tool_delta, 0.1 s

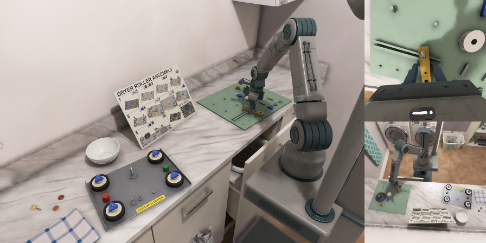R 365 784 1188, -3 100 5, 49 -3 87, 39. Base. Camera 821, -2 59 81, 100 4 0

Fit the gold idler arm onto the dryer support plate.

R500499506499500500500 B500500500
